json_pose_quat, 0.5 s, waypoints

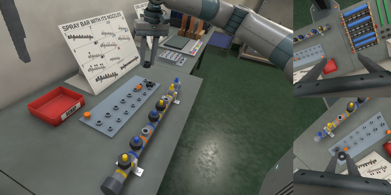R 632 -292 148, 1 0 -100, 55 83 1, 33. L 593 221 320, 0 0 -100, 0 100 0, 128. Base. Camera 243 244 470, 45 -65 -61, -77 -63 10
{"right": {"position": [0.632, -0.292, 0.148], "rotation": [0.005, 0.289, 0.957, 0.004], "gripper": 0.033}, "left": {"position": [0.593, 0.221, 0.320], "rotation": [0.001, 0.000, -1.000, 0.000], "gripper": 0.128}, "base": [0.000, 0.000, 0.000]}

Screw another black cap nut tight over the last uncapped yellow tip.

{"right": {"position": [0.520, -0.289, 0.191], "rotation": [0.000, 0.083, 0.997, 0.001], "gripper": 0.000}, "left": {"position": [0.594, 0.221, 0.320]}}
